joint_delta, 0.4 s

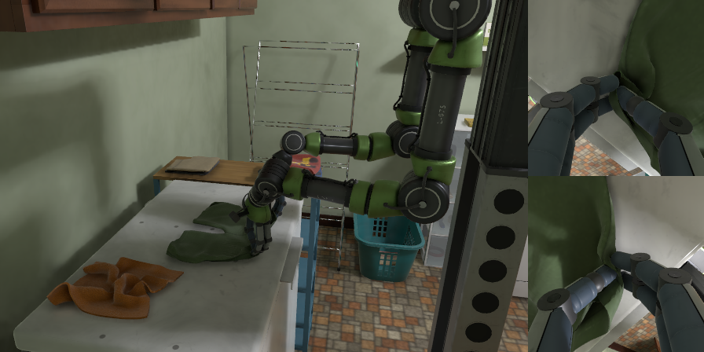R joints -14 -5 98 21 -59 146, 474 -89 882, 0 0 -100, -74 -67 0, 0, tips 0 -7 146, 12 4 146, -12 6 148. L joints -9 -6 99 24 -61 140, 473 117 881, 0 0 -100, 72 -69 0, 0, tips 0 5 146, 12 -6 148, -12 -7 147. Torso joints 758. Base. Camera 238 1150 1496, 19 -91 -36, -98 -21 2

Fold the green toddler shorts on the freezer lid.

R500500495501505498500t500513492i500493495m500490494 L499501496498502500501t500487492i500510494m500510494 B500500500
